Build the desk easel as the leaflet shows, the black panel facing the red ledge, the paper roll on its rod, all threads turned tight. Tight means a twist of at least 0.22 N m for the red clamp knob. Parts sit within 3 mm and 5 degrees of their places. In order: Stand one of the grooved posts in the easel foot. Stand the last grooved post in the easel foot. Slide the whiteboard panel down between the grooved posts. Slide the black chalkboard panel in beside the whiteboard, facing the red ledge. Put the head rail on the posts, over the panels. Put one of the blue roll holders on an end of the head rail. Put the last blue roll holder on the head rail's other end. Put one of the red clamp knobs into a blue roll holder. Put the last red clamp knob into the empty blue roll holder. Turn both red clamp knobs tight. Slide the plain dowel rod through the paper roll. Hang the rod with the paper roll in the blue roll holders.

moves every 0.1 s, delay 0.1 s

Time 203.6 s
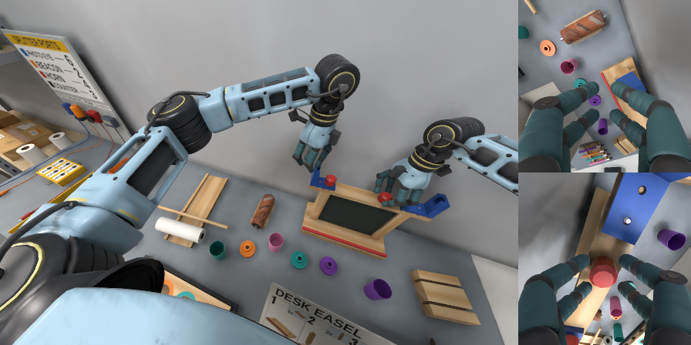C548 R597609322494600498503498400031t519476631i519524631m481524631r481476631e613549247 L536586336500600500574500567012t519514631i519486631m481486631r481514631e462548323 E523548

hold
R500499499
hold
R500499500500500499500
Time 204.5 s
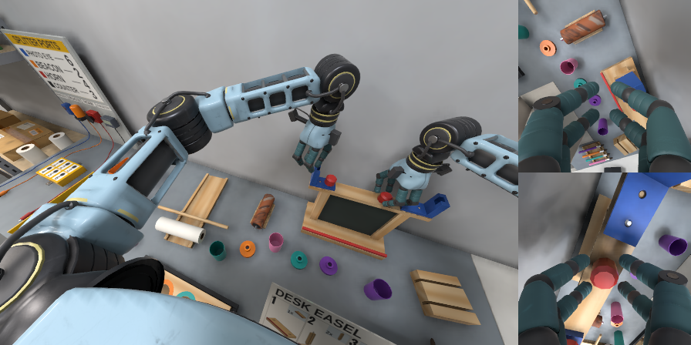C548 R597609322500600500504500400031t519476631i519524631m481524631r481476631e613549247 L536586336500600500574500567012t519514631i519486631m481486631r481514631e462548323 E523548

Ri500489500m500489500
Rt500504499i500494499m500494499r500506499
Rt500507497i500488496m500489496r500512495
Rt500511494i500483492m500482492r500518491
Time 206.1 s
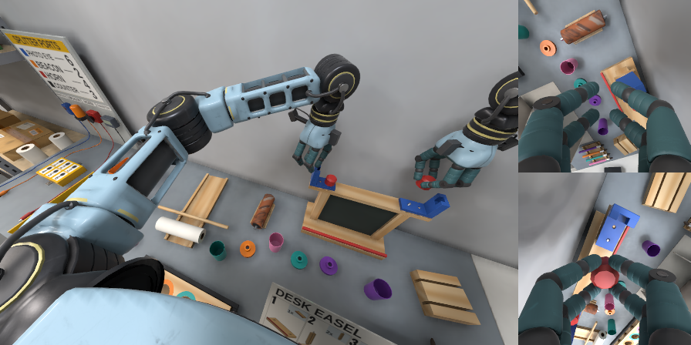C548 R609585317500600500506500400007t519489629i519512630m481512630r481488630e616541242 L536586336500600500574500567012t519514631i519486631m481486631r481514631e462548323 E523548

R502522498
R499513499
hold
hold
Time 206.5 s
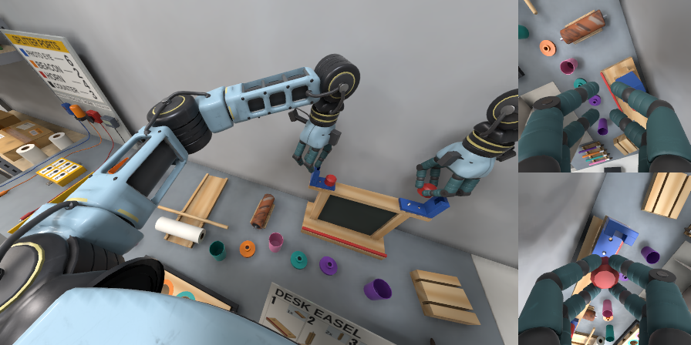C548 R612591316500600500506500400007t519489629i519512630m481512630r481488630e617544240 L536586336500600500574500567012t519514631i519486631m481486631r481514631e461548323 E523548

hold
hold
E498500
E482500
E455500
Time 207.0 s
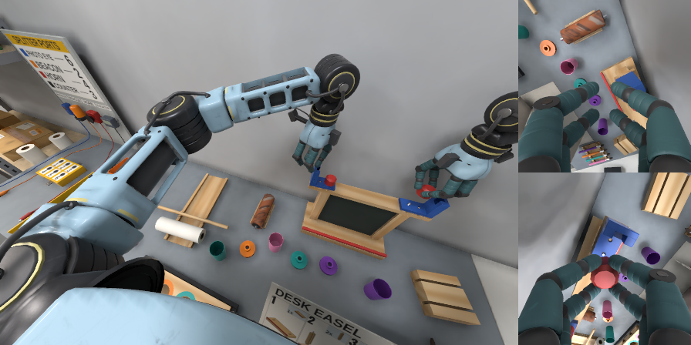C548 R612592316500600500507500400007t519489629i519512630m481512630r481488630e617544240 L536586336500600500574500567012t519514631i519486631m481486631r481514631e461548323 E523548

E428500
E418500
Rt499507498 E430500
hold
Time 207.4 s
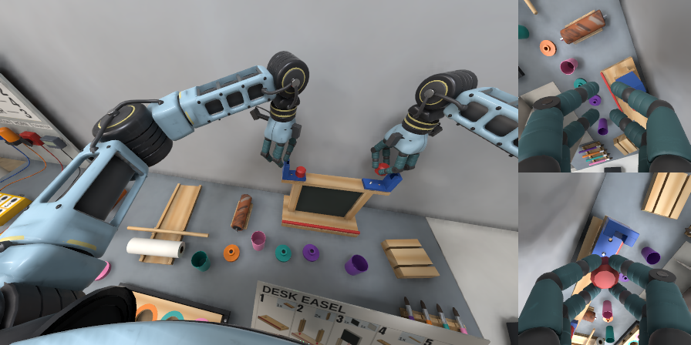C548 R588592341500600500531500405007t519489629i519512630m481512630r481488630e611544268 L509586341500600500556500583012t519514631i519486631m481486631r481514631e440548311 E509548

hold
hold
hold
hold
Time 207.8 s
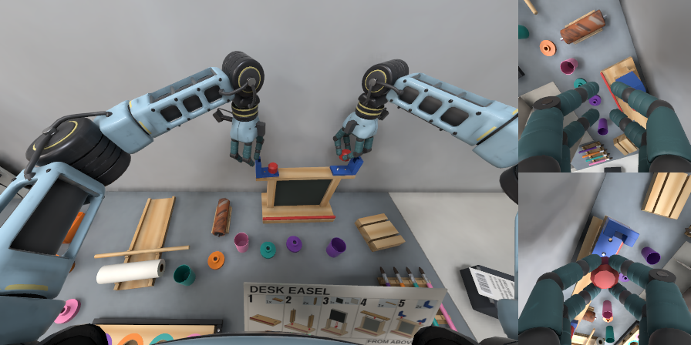C548 R570592353500600500544500410007t519489630i519512630m481512630r481488630e604544284 L492586341500600500543500590012t519514631i519486631m481486631r481514631e429548301 E500548

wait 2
R499504499
R498510499501499499500
R498518499
R498522500
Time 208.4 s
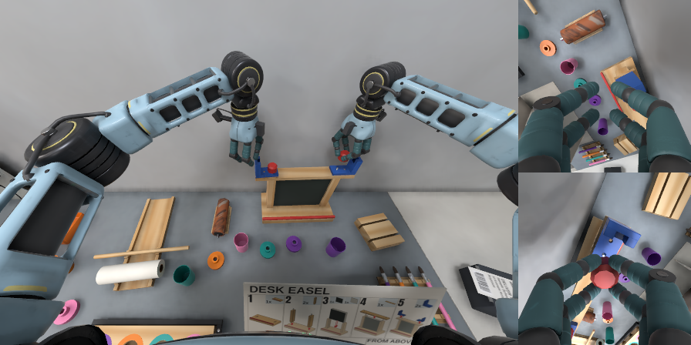C548 R570594353501600500545500411007t519489630i519512630m481512630r481488630e604544284 L492586341500600500543500590012t519514631i519486631m481486631r481514631e428548301 E500548

R498522499
R499520499
R499515499
R499510499
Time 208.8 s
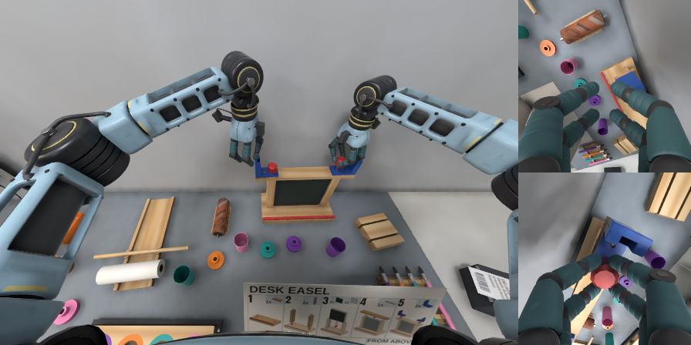C548 R570601353501600500545500411007t519489630i519512630m481512630r481488630e604547284 L492586341500600500543500590012t519514631i519486631m481486631r481514631e428548301 E500548

hold
hold
R499500498
hold
hold
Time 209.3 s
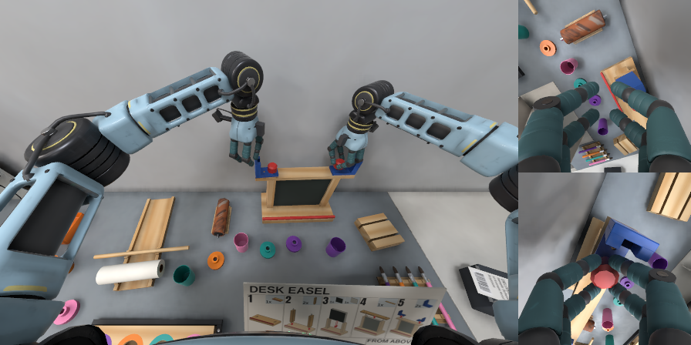C548 R570603353501600500545500411007t519489630i519512630m481512630r481488630e604548284 L492586341500600500543500590012t519514631i519486631m481486631r481514631e428548301 E500548

hold
R500500499500501500500
R501501499
R501502499
R500503499
R500503499
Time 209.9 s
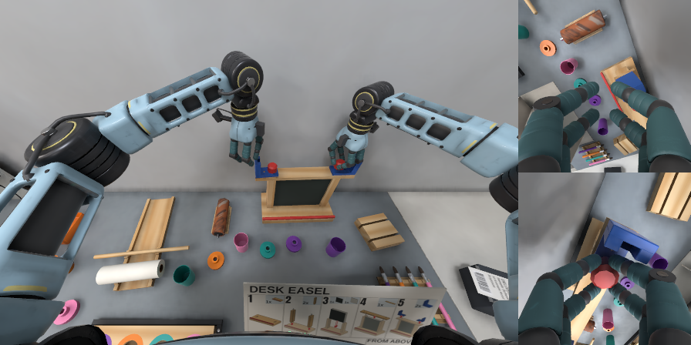C548 R570604353501600500545500410007t519489630i519512630m481512630r481488630e604548284 L492586341500600500543500590012t519514631i519486631m481486631r481514631e428548301 E500548

R499502500i501485493m501485493r501516493
R499501499
R498501499
R498501497
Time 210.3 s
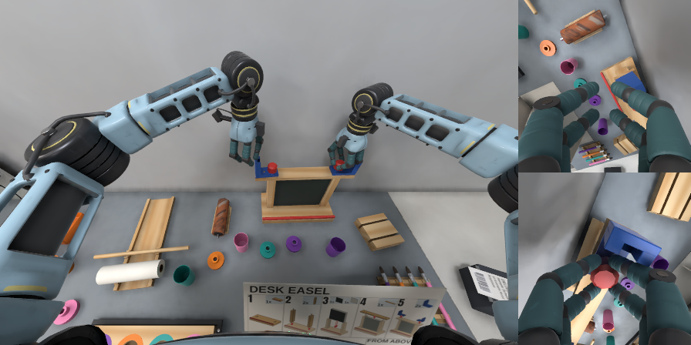C548 R570605353501600500544500410007t519489630i519512630m481512630r481488630e604548284 L492586341500600500543500590012t519514631i519486631m481486631r481514631e428548301 E500548

R499501497e500497499
R500501497
R501501499500501501500
R500502500500508501500
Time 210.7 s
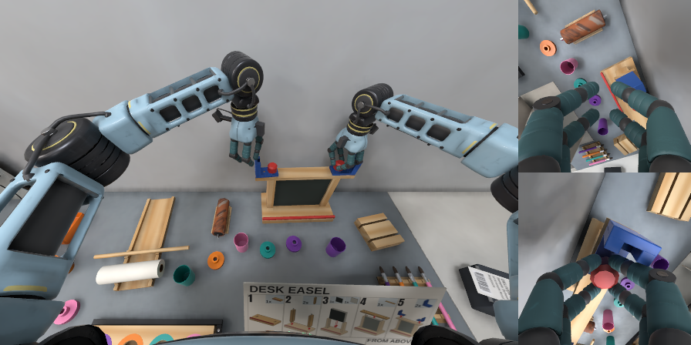C548 R570605353501600501544500410007t519489630i519512630m481512629r481488630e605548284 L492586341500600500543500590012t519514631i519486631m481486631r481514631e428548301 E500548

R500502500500516500500
R499503499499525500500
R499503499499532500500
R499503499499538500500
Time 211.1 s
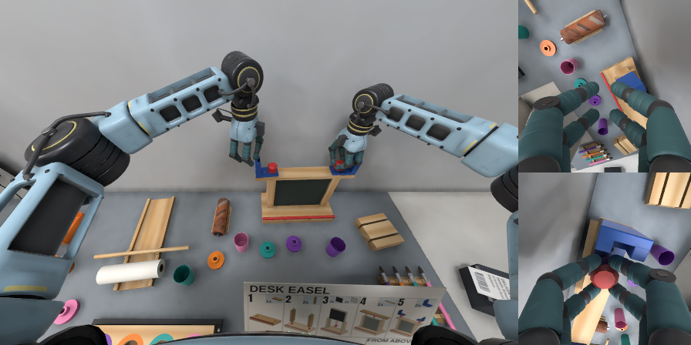C548 R570605354500600500532500405007t519489630i519512630m481512629r481488630e604548285 L492586341500600500543500590012t519514631i519486631m481486631r481514631e429548302 E500548

R500503499500543500500
R500503499500546500500
R500502499500545500500
R500500498500533500500
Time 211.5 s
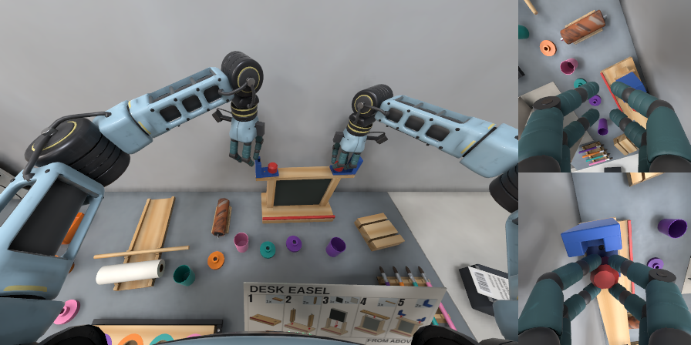C548 R570606353500600500482500402007t519489630i519512629m481512629r481488630e604548284 L492586341500600500543500590012t519514631i519486631m481486631r481514631e429548301 E500548

hold
hold
R500500499500503500500
hold
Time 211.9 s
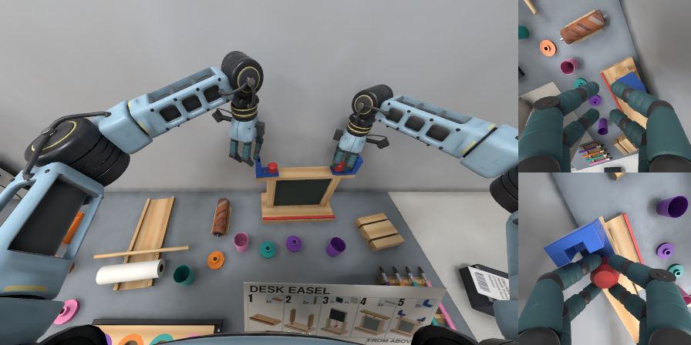C548 R570606353500600500461500408007t519489630i519512629m481512629r481488630e605548284 L492586341500600500543500590012t519514631i519486631m481486631r481514631e429548301 E500548

hold
Rt499506498i501489495m501489495r501512495
Rt500502499i500496498m500496498r500504498
Rt500499500i500501500m500501500r500499500
Rt500497500i500503500m500503500r500497500
Rm500502500
R499499499 L500499499500499500500
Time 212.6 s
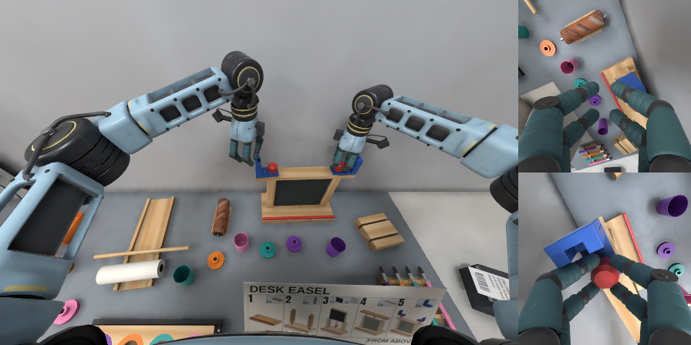C548 R570606353500600500460500408012t520487630i519515630m481515630r481486630e605548284 L492586341500600500543500590012t519514631i519486631m481486631r481514631e429548301 E500548

R499494499 L502498500501490500500
R499486499 L506496502501479499500
R499470499500499500500 L510495504502466499500
R499456499500495500500i500499500 L513493505502457499500
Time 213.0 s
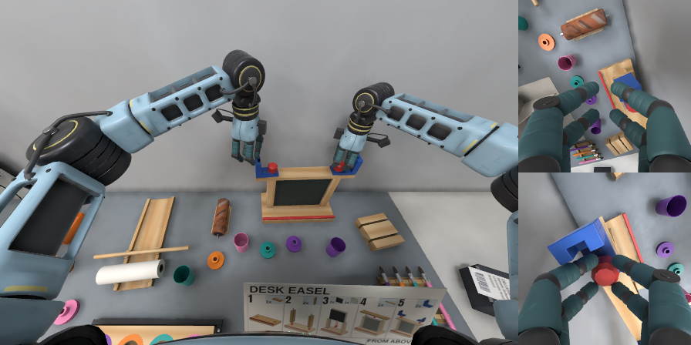C548 R570604353500600500460500408014t519486630i519516630m481516630r481485630e604548284 L493585342501600501531499595012t519514631i519486631m481486631r481514631e429548301 E500548

R499452498499482499500t500498500r500499500 L514493506502451499500
R498456498499468498500t499497501i500501501m500501501r500498501 L515494506502448498500
R498467499499456498500i500502501e491486505 L516496506503447498500
R498478499499451497500i500502501m500502501 L516499507503446498500
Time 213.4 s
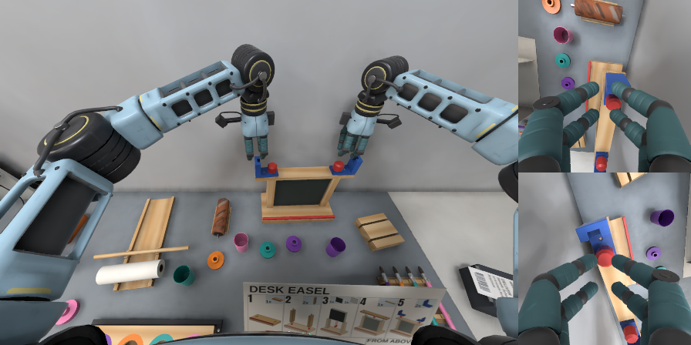C548 R570590353501600500481500402016t519484630i519516630m481516630r481484630e603543285 L498584344501600503478497597012t519514631i519486631m481486631r481514631e434546302 E500548

R498492499499449497500i500502501 L516501507503446499500
R498504498498449497500t500499500r500499500 L516503507503446499500
R498517499498451498500 L516506506503446498500
R499527499499455498500 L516510506503447498500
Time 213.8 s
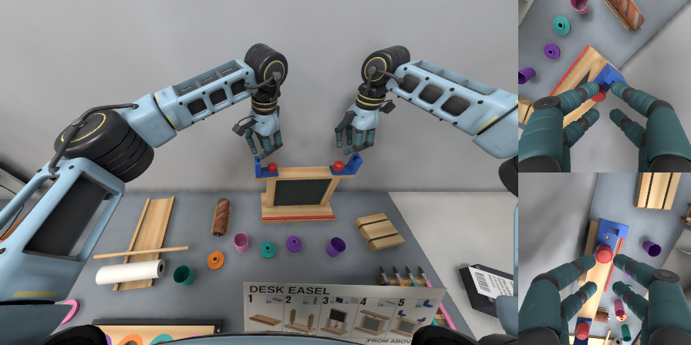C548 R570587353504600499529498404018t518483631i519517631m481517631r481483631e602541285 L503584347499600506432495573012t519514631i519486631m481486631r481514631e441545302 E500548

R499531499499468499500 L516513506503447498500
R499530498 L516515507503447498500
R499525498500492500500 L515519507503448498500
R499519498 L514523506502451498500
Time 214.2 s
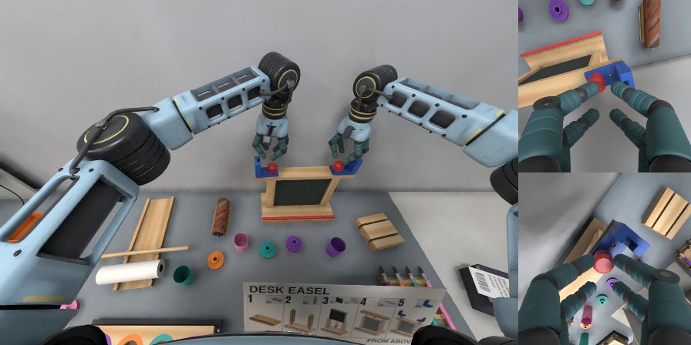C548 R570597353505600499564496424019t519482631i519518631m481517631r481482631e602544286 L509588349497600508401495516012t519514631i519486631m481486631r481514631e448546302 E500548

L509527503502464499500
R499505498 L505527501501479499500
L501524500
L499519499
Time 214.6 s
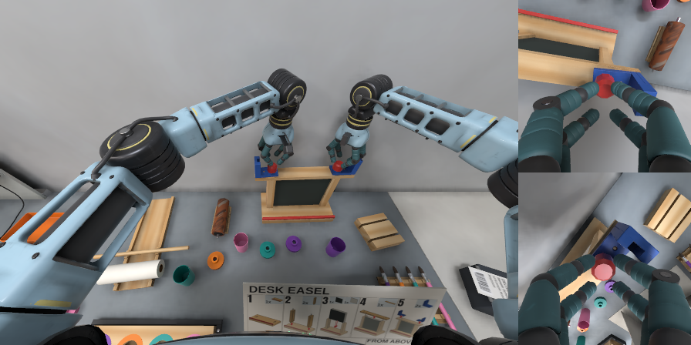C548 R570601353505600499566496425019t519482631i519518631m481517631r481482631e603546285 L512597351495600507402496478012t519514631i519486631m481486631r481514631e453549301 E500548

hold
R499499499 L499505498
hold
hold
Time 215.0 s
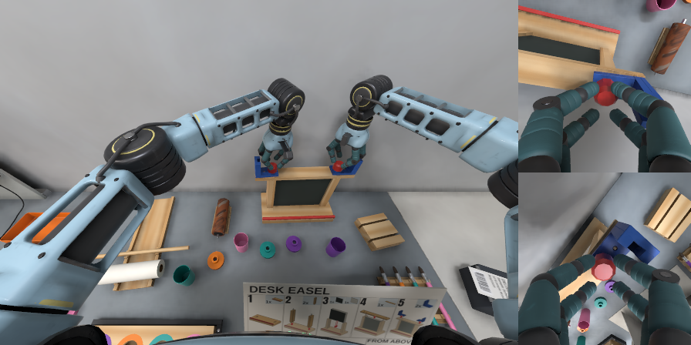C548 R570601353505600499566496425019t519482631i519518631m481517631r481482631e603546285 L512600351495600508403497477012t519514631i519486631m481486631r481514631e453552301 E500548

hold
R498505499t500504500i500495500m500496500r500505500 L498506499t500495500i500504500m500505500r500495500
R499510499500502500500 L497510499500504501500
R499510499501513500500t500504500i500495500m500496500 L497510499499524502500t500494500i500504500m500505500r500495500
R499506499502526500500t500504500i500494500m500496500r500505500 L497506499498548504500t500494500i500504500m500505500r500495500
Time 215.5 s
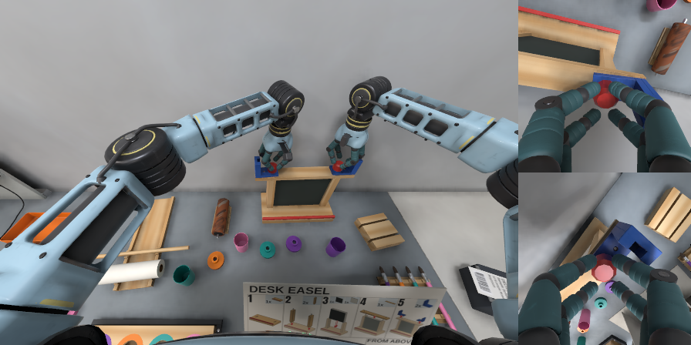C548 R570602353505600499565496424014t519485631i519515631m481515631r481485631e603547286 L512602351495600507403497478006t519511631i519489631m481489631r481511631e453552301 E500548

R499502498502536500500t500504500i500495500m500496500r500504500 L498503499497566505500t500495500i500504500m500501500r500501500
R499501499502540500500t500504500i500494500m500501500r500499500e497498503 L498503499496575506500i500505500m500499500
R500501500502542500500t500505500i500494500 L499503500495578506500i500506500m500499500
R500501500502542500500t500505500 L499503500495580506500t499495498i500505498m500505498r500494498
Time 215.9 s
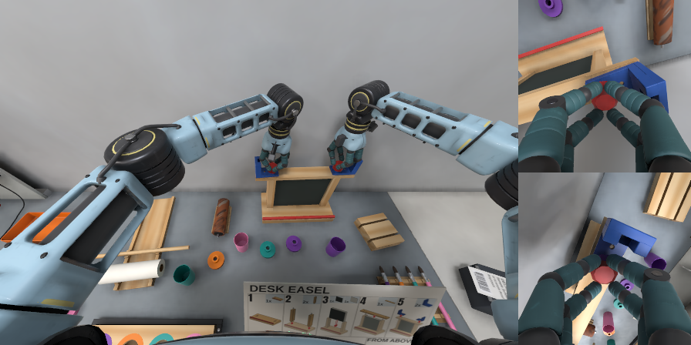C548 R570604353505600500538498407004t519489631i519509631m481512631r481488631e603548286 L512603352495600508407492537001t520507632i519490632m481491631r481511631e453552302 E500548

R499501500502542500500t500505500 L499503500496580506500t499491496i500512494m500512495r500486495
R499501499502542500500t500502499i500495498m500496499r500503499 L499503499496581506500t499487493i500518489m500519491r500479490
R499501499502543500500t500505497i500491495m500490497r500509497 L499503499496581507500t499487493i500519490r500479490
R499501499502543500500 L498503500496581507500i500518490m500519491
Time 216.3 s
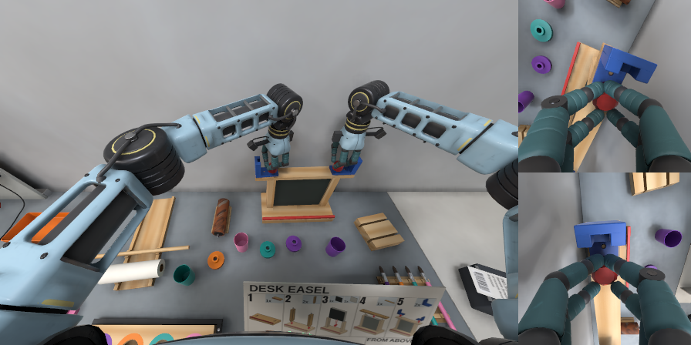C548 R570604354505600500493500400000t519492632i519506632m481515631r481487630e603547286 L512603352495600508469491595000t520505631i519493631m481492630r481510631e453552302 E500548

R499501500502543500500t500505498i500491496 L498503500496580507500
R499501500502542500500t500505498i500490496m500491497r500509497 L498502500496580507500
R499501500502542500500t500506497i500489495m500490496r500510496 L498502500496580507500
R499501500502542500500t500507497i500487494m500489496r500511496 L498502500496581507500
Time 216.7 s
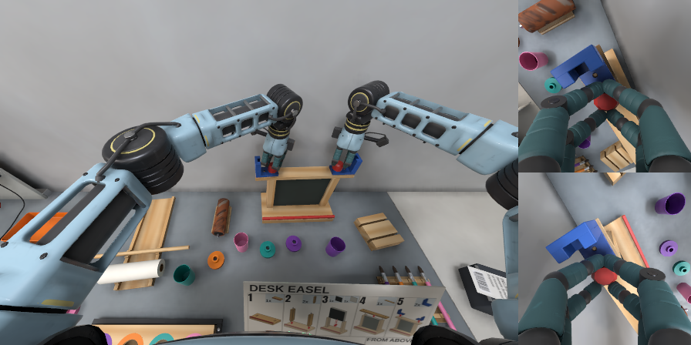C548 R570604354505600500448503415000t519493631i519505631m481511630r481488630e603547286 L512603352495600508554496584000t521504631i519492631m481495630r481510631e453551302 E500548

R499501500502543500500t500508496i500486493m500489495r500513495e498496501 L499502500496581507500
R499501500502543500500t500509496i500485492m500487494r500514494 L499502500497581507500
R500501500502543500500i500484492m500486494r500516493 L499502500497581507500
R500501500502543500500t500510495i500483491m500485493r500517492 L499502500497580506500
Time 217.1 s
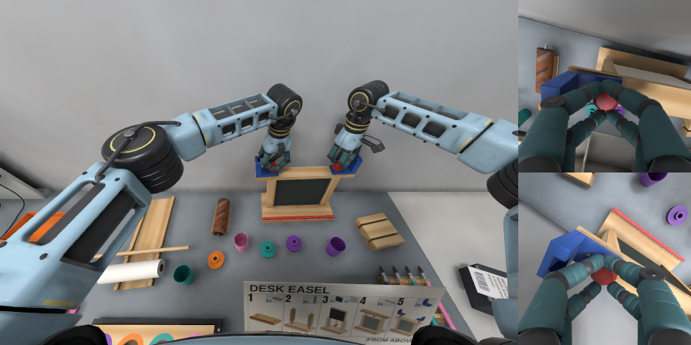C548 R570603354505600500415505447000t519493630i519505631m481511630r481488631e603546286 L512603352495600507599504512000t522503630i519492631m481495630r481509631e453551302 E500548

R500501500502542500500t500511495i500482490m500484493r500518492 L499503499496580507500
R500501500502542500500i500481490m500483492r500519491 L499503499496580507500
R499501499502542500500 L499502499496581507500
R499501499503543500500 L499503499496581507500
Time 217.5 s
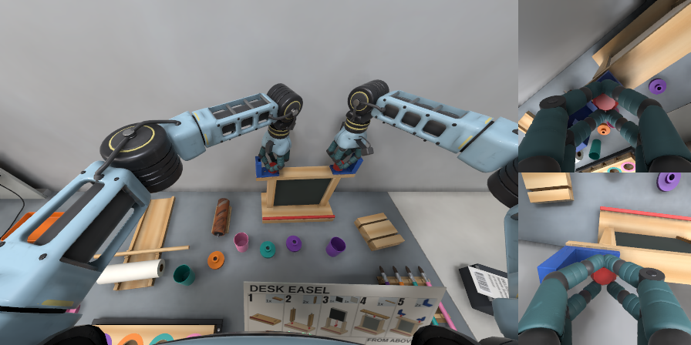C548 R570603354505600499401505485000t519494630i519504631m481510630r481488631e603546286 L512603352495600508579509439000t522503630i519491631m481495630r481508631e453550302 E500548

R499501500503543500500 L499503499495581507500
R500501500503543500500 L499503499495580507500
R500501500503542500500 L499503499495580507500
R500501500503540500500 L499503499495576507500
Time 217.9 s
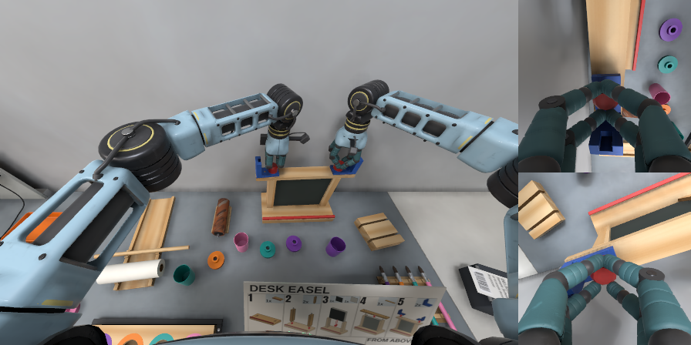C548 R570603353505600499407505537000t519494630i519504630m481510630r481488631e603546286 L512603352495600508492508401000t522502629i519491631m481495630r481508631e453550302 E500548

R499501500502529499500 L498503499497556505500
R500501500501517499500 L498503499498533504500
hold
hold
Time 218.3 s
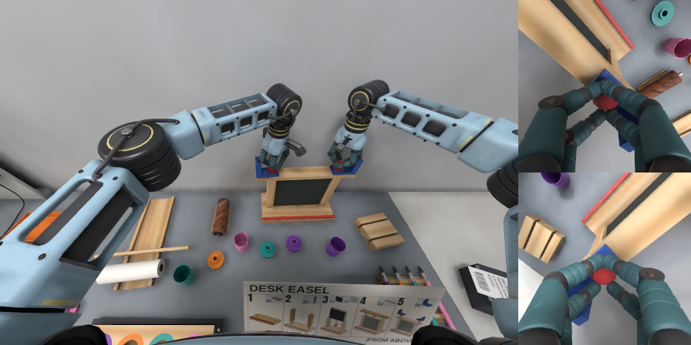C548 R570603354505600499426504567000t519494630i519504630m481510630r481488631e603546286 L512603352496600508431503427000t522502629i519491631m481495630r481508631e452549302 E500548

R500501500501501499500
hold
hold
R499496499i500482490m500484492 L499498499m500515491
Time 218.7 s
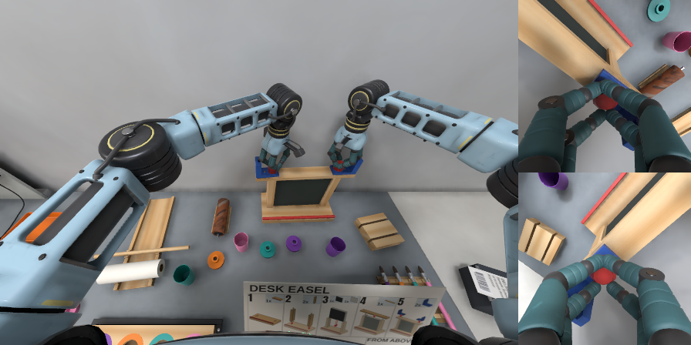C548 R570603354505600499428504569000t519494630i519504630m481510630r481488631e603546286 L512603352496600507428502431000t522502629i519491631m481495630r481508631e453549302 E500548

R499492499500498499500t500507497i500488494m500489495r500515494 L499494498501496501500t497496498i500514494m500510494r500487494
R499490500500486499500t500499499i500500498m500497498r500506497 L499492498502475499500t498505500i500504498m500499498r500498498
R499489499500473499500t500493501i500509501m500503501r500499500 L499491497503451497500t498511502i500496500m500492500r500505500
R498490498499462500500t500493501i500510500m500504501r500497500 L498492496504433496500t497512502i500495501m500490501r500506500
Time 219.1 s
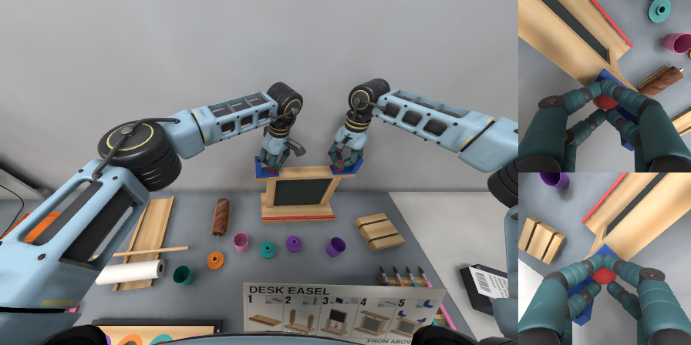C548 R570603353505600499425505566000t519493630i519505631m481510630r481488631e602546285 L512602351495600507433502426000t522503629i519491630m481495630r481508631e452549301 E500548

R498494496498458500500 L498495496504424495500t497509502m500492502
R499499498498456500500i500504500 L499499498504421494500t499503501m500496501
R499501500498456500500i500501500m500501500r500499500e498497501 L499500500504419494500r500501500
R499500500498455500500 L499500500505419494500t500499500i500499500
